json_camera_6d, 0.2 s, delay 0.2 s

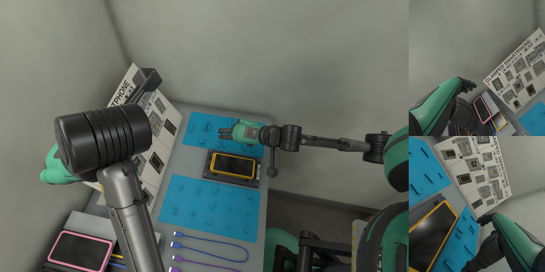R 115 10 797, -7 8 99, -96 -26 -4, 96, tips 15 -12 123, 24 106 124, 6 107 125, -10 40 66, -22 39 60. L -178 65 394, 1 55 83, 94 29 -20, 96, tips 15 12 123, 21 -106 124, 4 -106 125, -13 -107 122, -28 -104 102. Base. Camera 1617, -1 -55 -84
{"right": {"position": [0.115, 0.010, 0.797], "rotation": [-0.255, 0.962, -0.098, -0.965, -0.260, -0.044], "gripper": 0.096, "thumb": [0.015, -0.012, 0.123], "index": [0.024, 0.106, 0.124], "middle": [0.006, 0.107, 0.125], "ring": [-0.010, 0.040, 0.066], "little": [-0.022, 0.039, 0.060]}, "left": {"position": [-0.178, 0.065, 0.394], "rotation": [0.353, -0.783, 0.512, 0.936, 0.288, -0.203], "gripper": 0.096, "thumb": [0.015, 0.012, 0.123], "index": [0.021, -0.106, 0.124], "middle": [0.004, -0.106, 0.125], "ring": [-0.013, -0.107, 0.122], "little": [-0.028, -0.104, 0.102]}, "base": [0.000, 0.000, 0.000]}

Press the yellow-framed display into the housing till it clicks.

{"right": {"position": [0.112, 0.039, 0.794], "rotation": [-0.235, 0.933, -0.273, -0.971, -0.238, 0.024], "gripper": 0.071, "thumb": [0.015, 0.005, 0.124], "index": [0.024, 0.088, 0.125], "middle": [0.006, 0.091, 0.125], "ring": [-0.010, 0.040, 0.066], "little": [-0.021, 0.039, 0.060]}, "left": {"position": [-0.178, 0.065, 0.394], "rotation": [0.353, -0.783, 0.512, 0.936, 0.288, -0.203], "gripper": 0.096, "thumb": [0.015, 0.012, 0.123], "index": [0.021, -0.106, 0.124], "middle": [0.004, -0.106, 0.125], "ring": [-0.013, -0.107, 0.122], "little": [-0.028, -0.104, 0.102]}, "base": [0.000, 0.000, 0.000]}
